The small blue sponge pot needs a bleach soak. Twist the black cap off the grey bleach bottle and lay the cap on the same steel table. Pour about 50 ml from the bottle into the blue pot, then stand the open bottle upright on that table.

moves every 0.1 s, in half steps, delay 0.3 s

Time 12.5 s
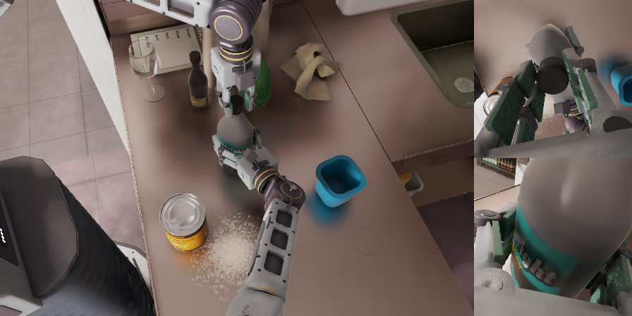C560 R500703381450517585586500550076e494649248 L500664380499600501588500547034e403596405

hold
hold
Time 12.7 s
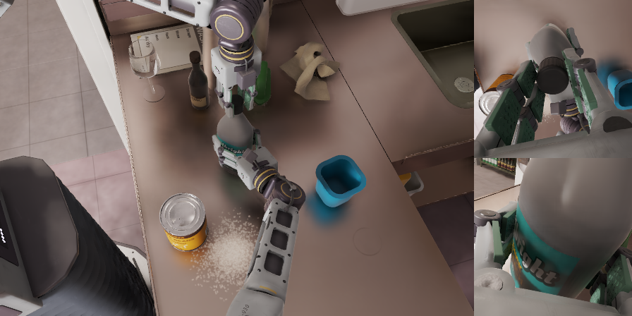C560 R500703381451517585586500550076e494649248 L500664380499600501587500550034e403596405

hold
L496496501
L494496502
hold
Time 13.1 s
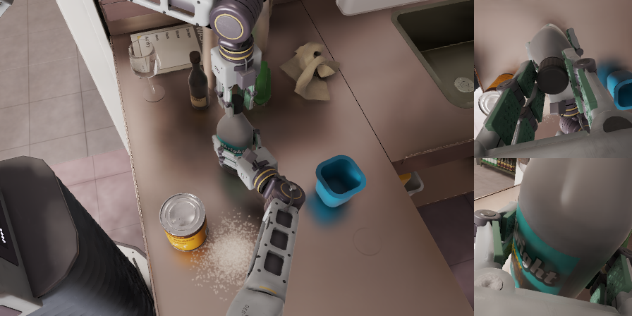C560 R500703381451517585586500550076e494649248 L500664380499600501587501550034e403596405

L494496500
L496496500
hold
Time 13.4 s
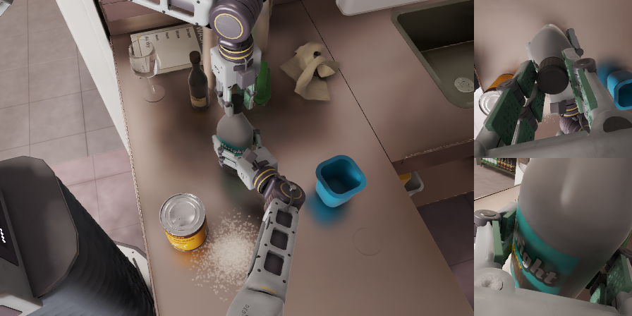C560 R500703381451517585586500550076e494648248 L500664380499600500587500550034e403596405

L496490501
L496476501e503496490
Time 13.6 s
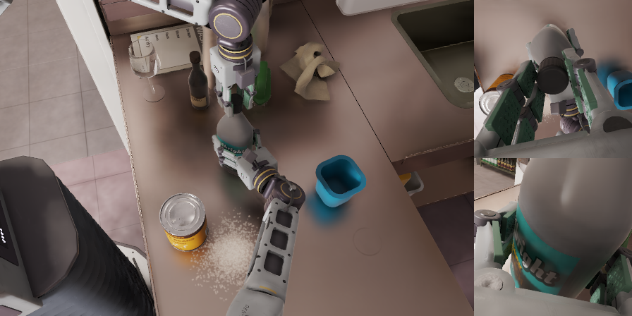C560 R500703381451517585586500550076e494649248 L500664380499600501587500550034e403596405

L496460501e501492487
L494448500e499492487
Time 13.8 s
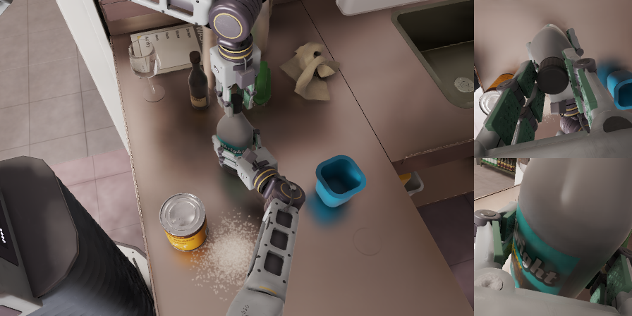C560 R500703381451517585586500550076e494649248 L500663380499600501587500550034e403596405

L475450503500506500500e484486504
L443464507500516500500e458478529
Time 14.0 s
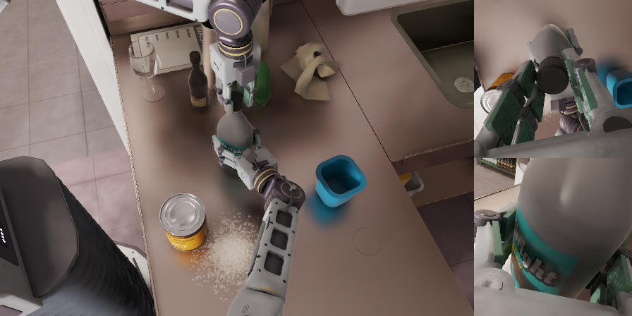C560 R500703381450517585586500550076e494649248 L500660380499600500587500550034e402594404

L413484513500524500500e436478551
L397504517500528500500e427486561
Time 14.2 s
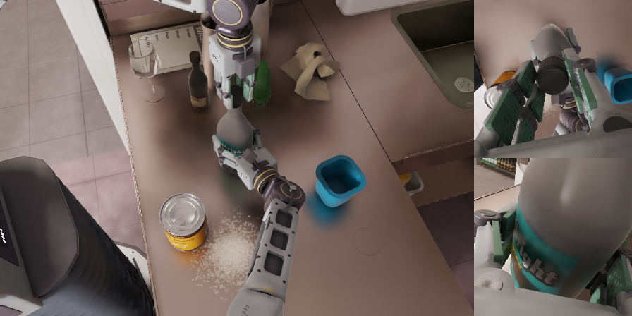C560 R500703381451517585586500550076e494649248 L498654380499600501587500549034e400592404

L395518517498528501500e425496561
L394530515498530501500e426504559
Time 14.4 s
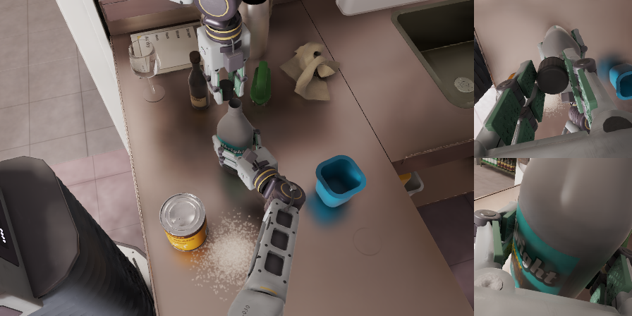C560 R500703381450517585586500550076e494649248 L490653381500600501591499541034e393589409

R498492501 L398544514501530502500e432512557
R497482499 L409560514501530502500e445522552
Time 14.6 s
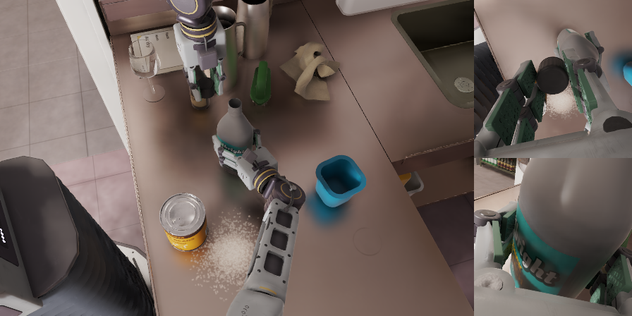C560 R500703381451517585586499550076e494649248 L479654383501600500595499531034e384587416

R503466497500502500500 L423578513501528502500e459528544
R511454489500506500500 L441594508499524503500e478534537
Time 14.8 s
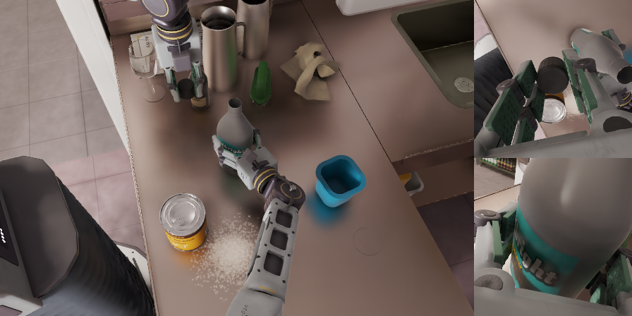C560 R500703381451517585586500550076e494649248 L469659384501600500598499520034e376588422

R523454476500514500500 L459600505501520502500e498536527
R539468463500522500500 L475604503500518500500e514538520
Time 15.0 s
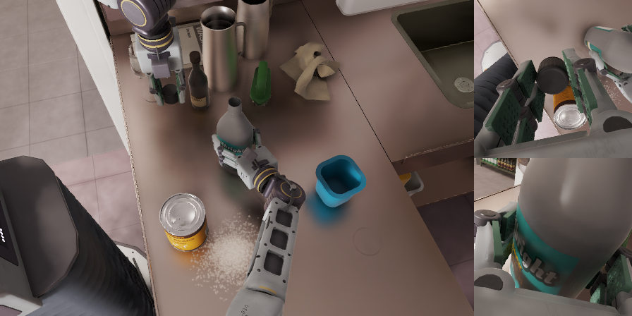C560 R500700381451518585587500550076e494647247 L460667385501600500599499510034e370591427

R550484453500526500500 L486608501500516500500e523538515
R554490451502528499500 L491608499500514500500e532538511
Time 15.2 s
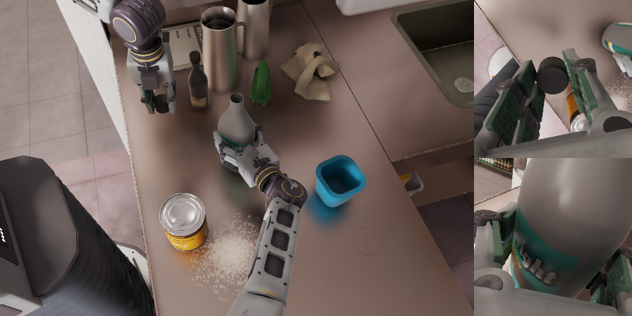C560 R502696379455518588589500546076e494644242 L456678386500600500600500502034e369594430

R555494453500528500500 L492608501500512500500e535540508
R553494454500528500500 L492608501499512498500e537542507
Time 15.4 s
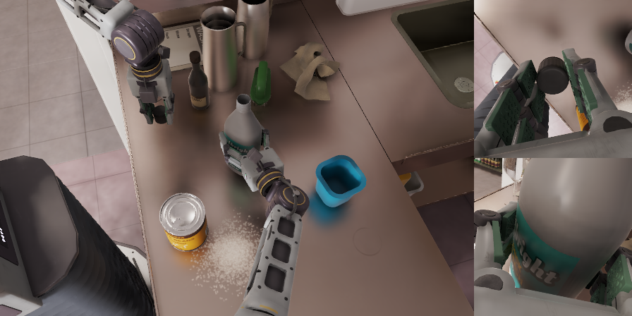C560 R508694374464518591593500537076e493644236 L454689386500600500600500496034e371598432

R551494454500528500500 L492602501499512498500e534552510
R545492457500526500500 L494584500501510497500e524566518
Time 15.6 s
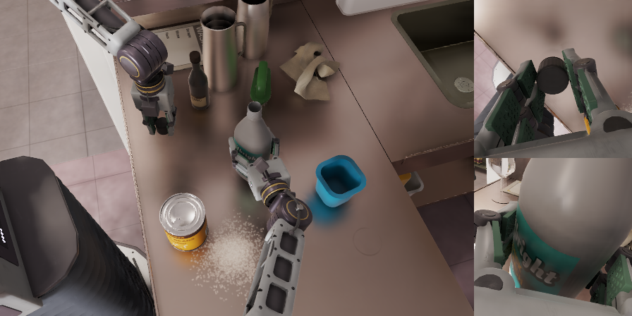C560 R514694369474518595596500527076e491644229 L454701386500600500600500492034e375602432

R537494464500522500500 L494566502501508497500e513574523
R528494472500516500500 L494546502500506500500e507560519
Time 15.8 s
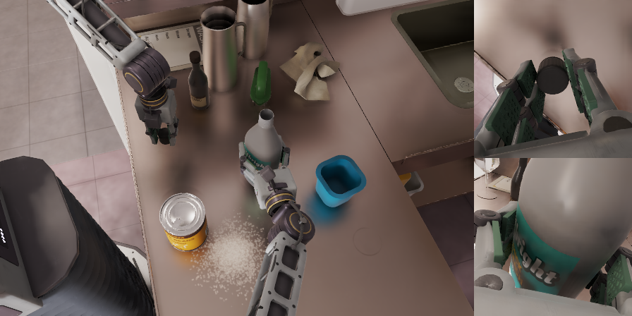C560 R519694364483518597599499517076e490645223 L453712386500600500599500487034e378606433

R515494483500510500500 L496526501
R506494493 L498510501
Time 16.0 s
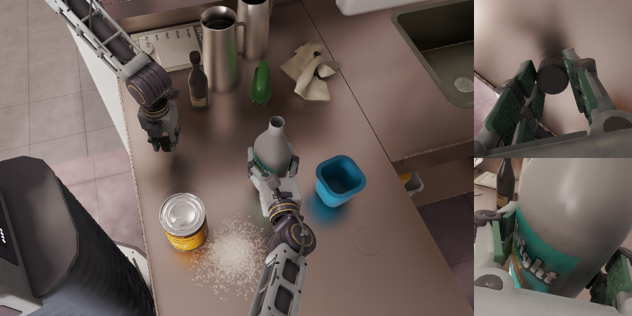C560 R524693360492518598600500508076e488645219 L453720386500600500599500484034e379614436

hold
hold
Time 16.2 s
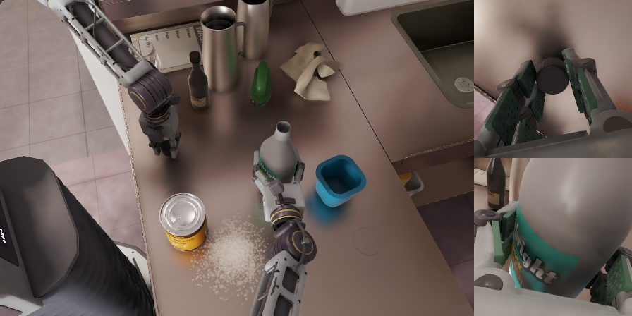C560 R526693358496518598600500504076e487646217 L452724387500600500599500483034e380618437

hold
L496498500
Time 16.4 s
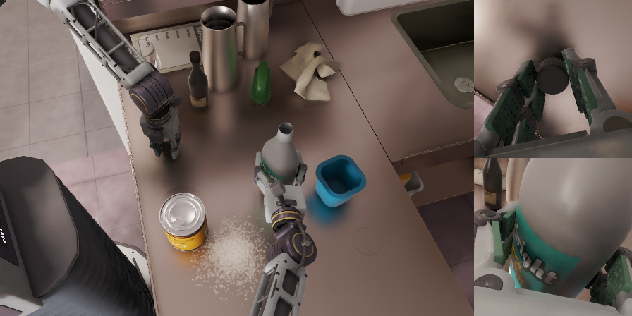C560 R527693358496518598600500504076e487646217 L453724387500600500599500483034e380618437

L496502500
L498506501
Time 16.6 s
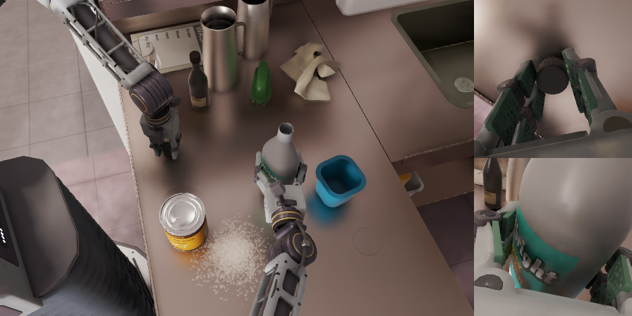C560 R527693358496518598600500504076e487646217 L453724387500600500599500483034e380618437

L498506501
L498506501
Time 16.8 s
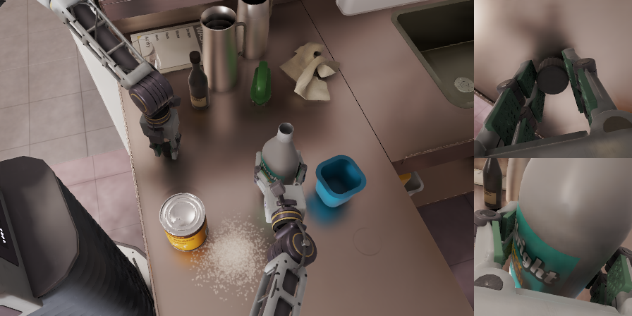C560 R526693358496518598600500504076e487646217 L452724386500600500599500483034e380618437

R497494499 L497506499e503514503
L496506500e500522506
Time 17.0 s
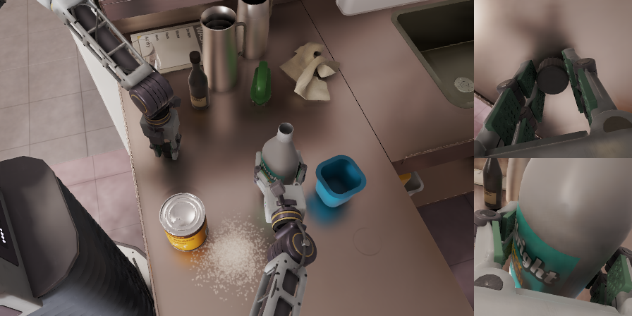C560 R526693358496518598600500504076e487646217 L453725387500600500599500483034e381619437

L498498501e504500499
R496496501
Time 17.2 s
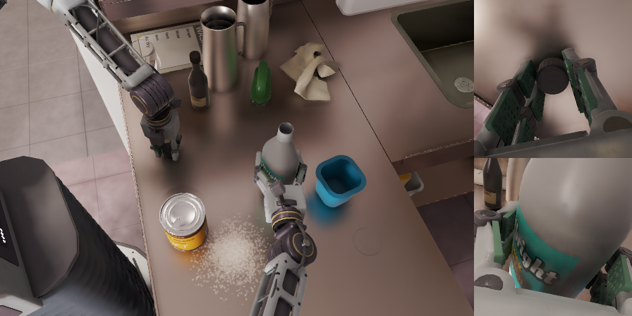C560 R527693358496518598600500504076e487646217 L453726386500600500599500483034e381619437

hold
L496498500
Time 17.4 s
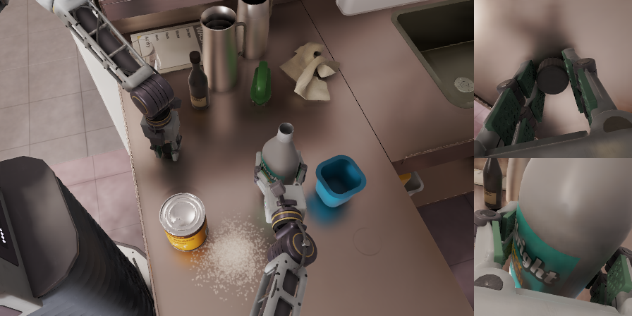C560 R526693358496518598600500504076e487646217 L453726387500600500599500483034e381620437

hold
hold
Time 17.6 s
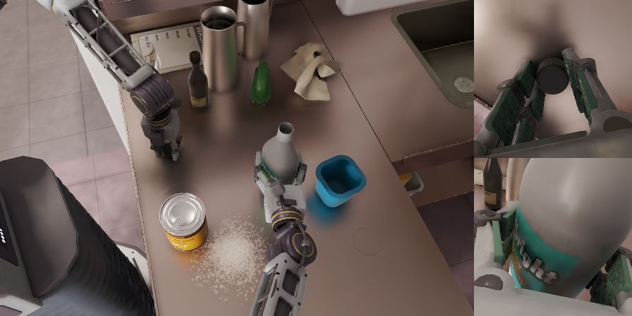C560 R526693358496518598600500504076e487646217 L453726387500600500599500483034e381619437

L498498501499500498526
hold
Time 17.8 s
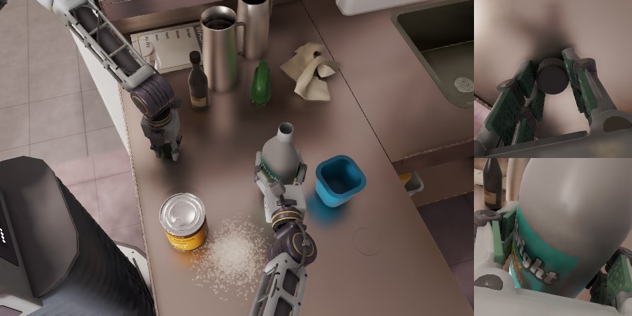C560 R527693358496518598600500504076e487646217 L453726386500600500599500483034e381619437

hold
L496496500
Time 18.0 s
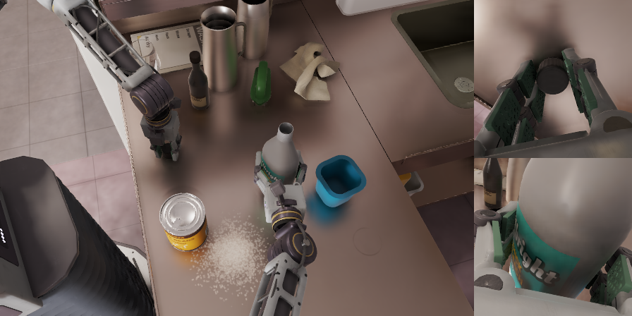C560 R526693358496518598600500504076e487646217 L453726386500600500599500483034e381619437

hold
hold
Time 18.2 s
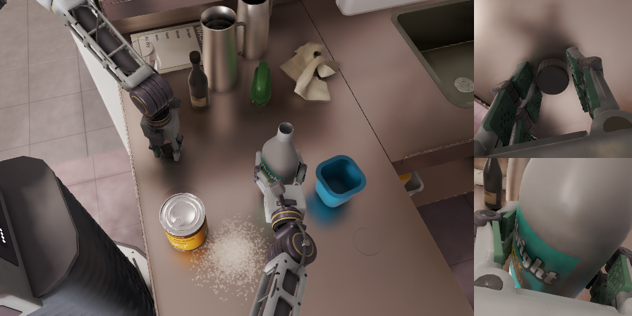C560 R526693358496518598600500504076e487646217 L453726387500600500599500483058e380619437

hold
L498498501
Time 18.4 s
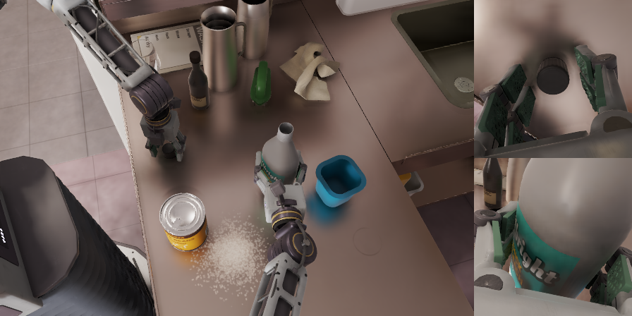C560 R527693358496518598600500504076e487646217 L452726386500600500599499483060e380619437

hold
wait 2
R497496499500500504500 L497484499
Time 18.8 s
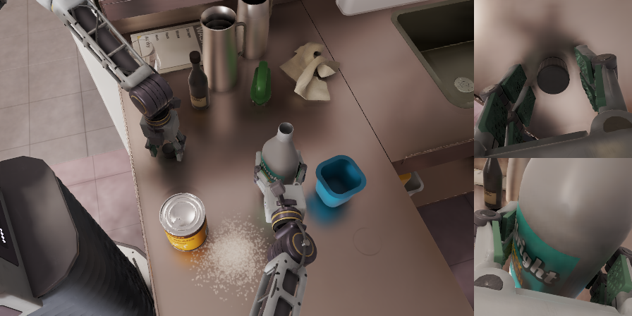C560 R526693358496518598600500504076e487646217 L453726387500600500599499483060e380619437

R497496499500500511500 L497468499
R496496500501500519500 L496450500
R496494501499500524500 L496436500
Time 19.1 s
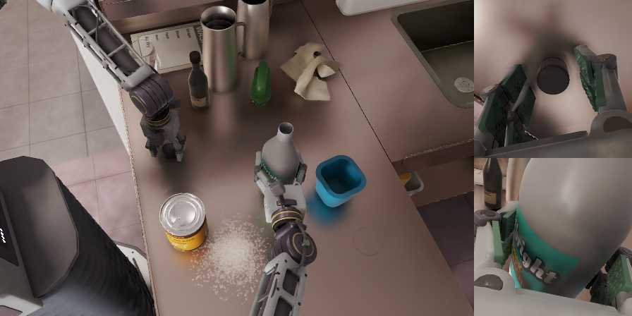C560 R526693358496518598600500504076e487646217 L453726387500600500599500483060e380619437

R496496501498500529500 L491424499
R497496499498500533500 L486418497e476468499
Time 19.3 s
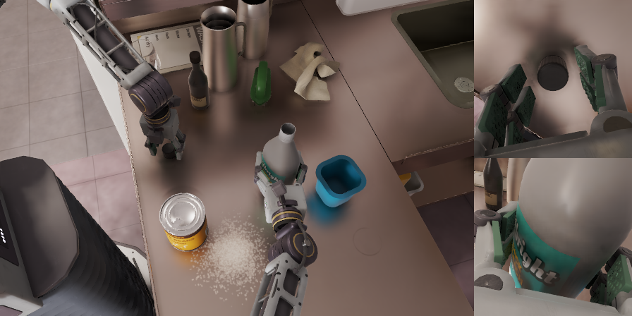C560 R527694358495517598600505504076e487646217 L453722386501600500599499483060e378617438

R497500499499502535500 L480416497e471466498
R497498499497502536500 L474416495e470470499
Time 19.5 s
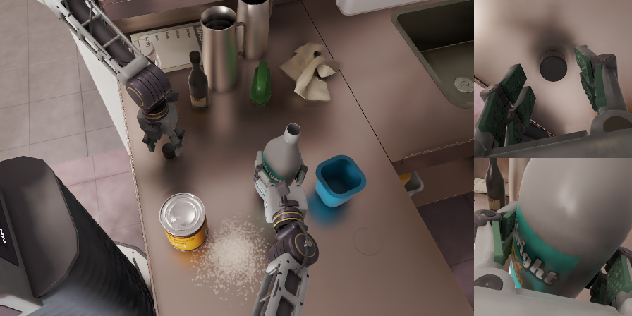C560 R526693358493517598599515504076e488645218 L452715386501600500599499483060e375615438

R496500500497500536500 L472426494
R497500499499500535500 L473434496
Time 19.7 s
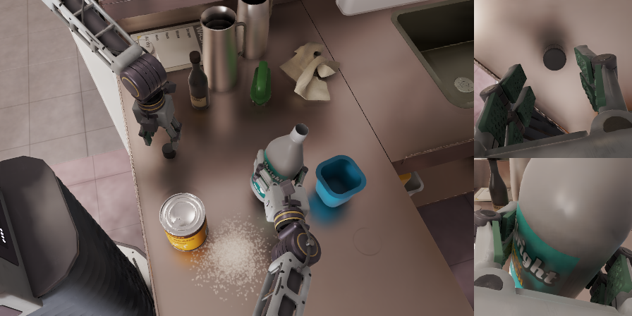C560 R526694358491516598596528504076e488644219 L451707386501600500599499483060e371610438

R498502501499500535500 L480448497
R498502501497500537500 L484464498501500502500
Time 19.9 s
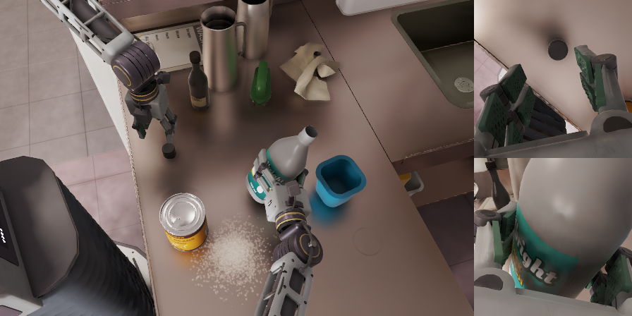C560 R526694358489516598591540503076e489643220 L448698385501600500599499483060e367608438

R498500501497500537500e508492520 L490480497
R497500499499500537500
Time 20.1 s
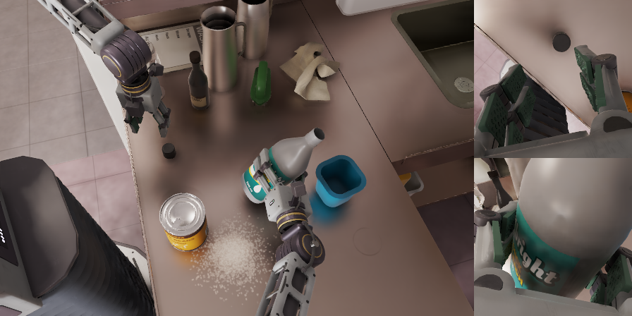C560 R526695358487515598586552503076e489643222 L446692385501600500599499483060e364606439

R497500499499500535500
R497502499497500536500
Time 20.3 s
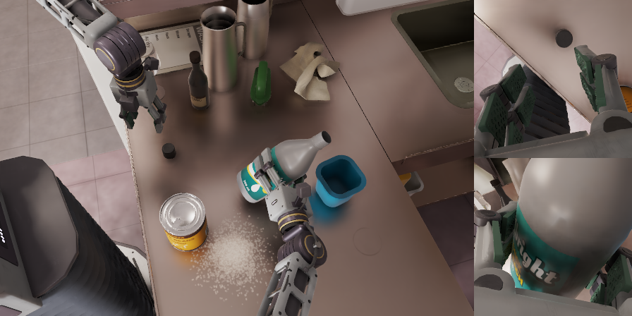C560 R526695358485514598578563503076e490642223 L445689385501600500599499483060e363606439

R496500500497500537500
R497498499497502537500
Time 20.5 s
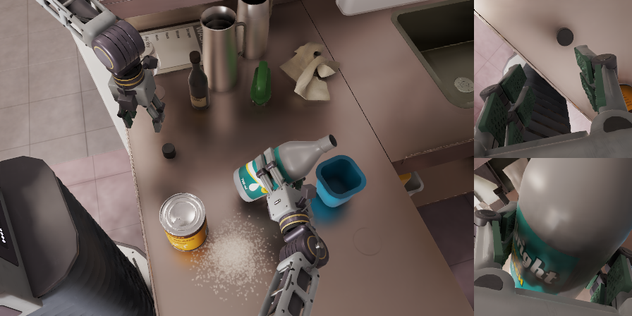C560 R527696358483511598568573503076e490642224 L445689385500600500599500483060e363606439

R497498499498502533500
R498496501498500529500e505498517
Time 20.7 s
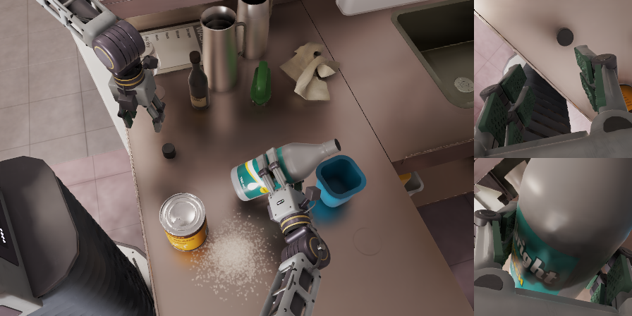C560 R526696358482510598558581502076e490642226 L445689385500600500599500483060e364606439

R496498501499500520500
R498496501499500513500
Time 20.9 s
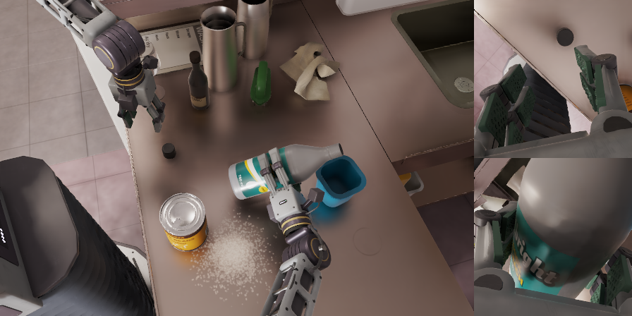C560 R527697358481508598547588502076e490643226 L445689385500600500599500483060e364606439

hold
R497494499500500504500
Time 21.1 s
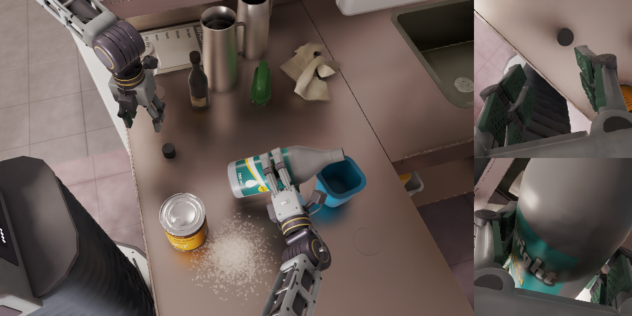C560 R526697358480507598538592501076e491642227 L445689385500600500599500483060e364606439

R496494500501500502500
hold
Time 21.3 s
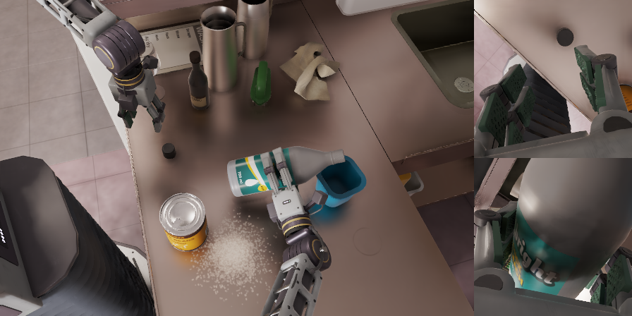C560 R527697358480506598535594501076e491642227 L445689385500600500599500483060e364606439

R497496499
R497496499500500506500
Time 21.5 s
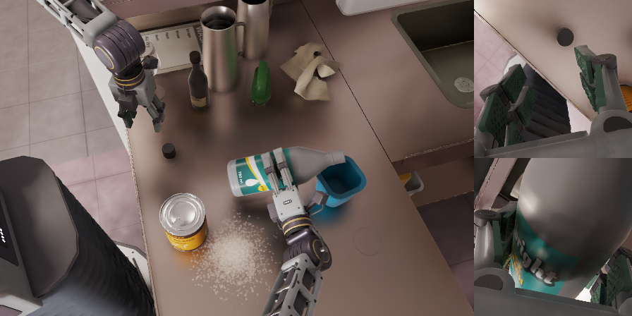C560 R527697358480506598534594501076e491642227 L445689385500600500599500483060e364606439

R497494499499500513500
R498494501498500522500
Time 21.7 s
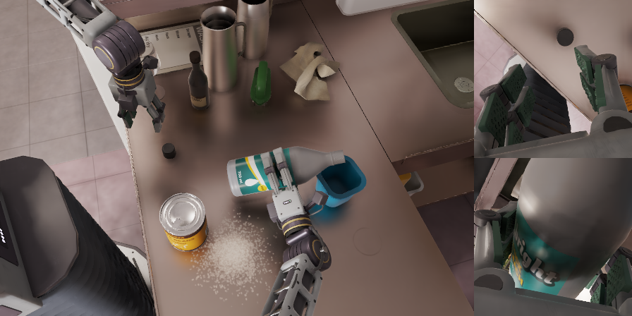C560 R526697358480506598534594501076e491643227 L445689385500600500599500483060e364606439

R498494501499500530500
R496496500500500532500
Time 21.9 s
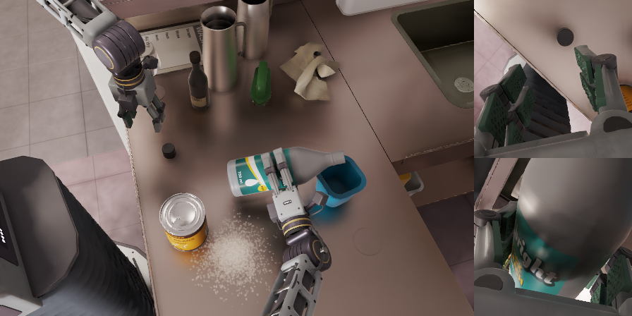C560 R526697358480505598532595502076e491643228 L445689385500600500599500483060e364606439

R496496500498500529500
R497494499498500522500
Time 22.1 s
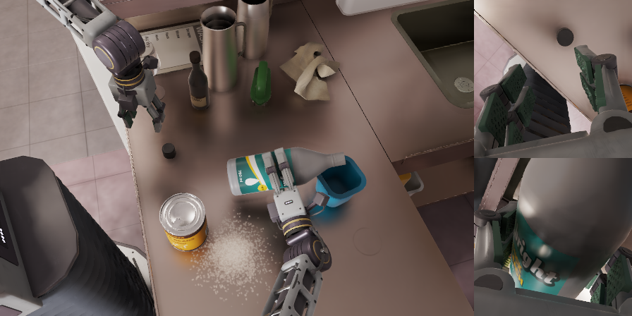C560 R527697358479504598523597501076e491643228 L445689385500600500599500483060e364606439

R497494499500500515500e503512507
R497496499499500513500 Le503496497
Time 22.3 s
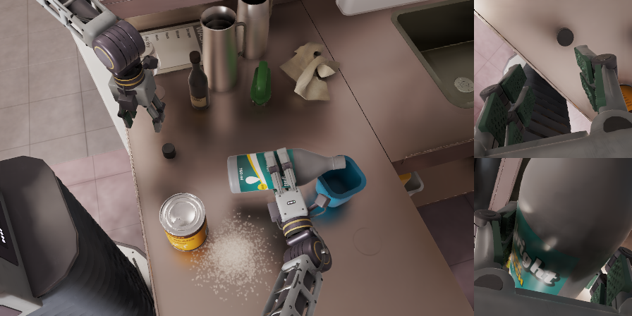C560 R526697358479501598511599501076e491644229 L445689385500600500599500483060e364606439

R496498500499500513500e500508506
R499486503500500511500 Le506492500
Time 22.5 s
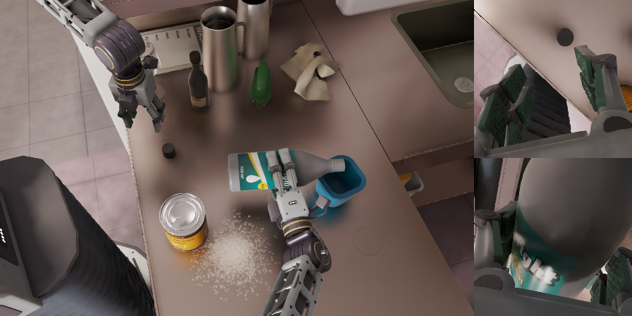C560 R527697358479500598504600501076e491644229 L445689385500600500599500483060e363606439

R497500499497500510500
R497500499500500506500
